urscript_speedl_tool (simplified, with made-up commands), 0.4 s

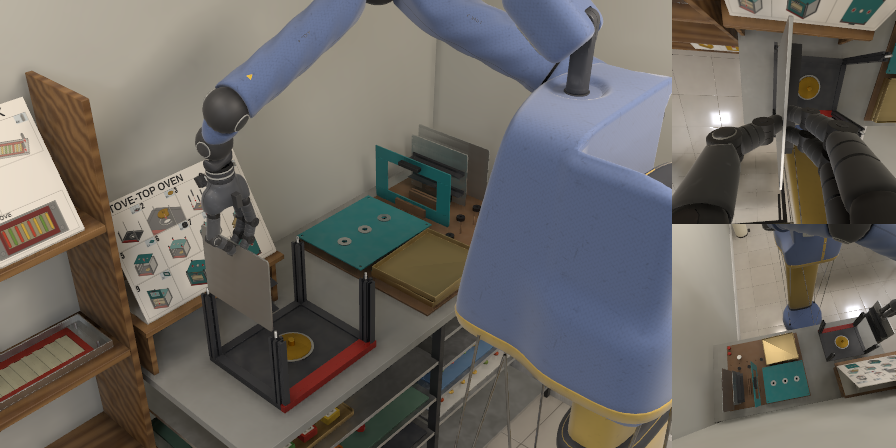R -246 1033 1548, 6 100 7, 69 -9 71, 0, tips 0 -11 176, 15 9 178, -15 9 178. Base. Camera 1440, -1 54 84, 100 2 0

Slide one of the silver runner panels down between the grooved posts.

speedl(in_tool([-0.002, -0.002, 0.028, 0.00, 0.00, 0.00]), a=5)
rq_move(255)
set_thumb([0.000, 0.000, 0.000])
set_index([0.000, 0.000, 0.000])
set_middle([0.000, 0.000, 0.000])
set_base([0.000, 0.000, 0.000])
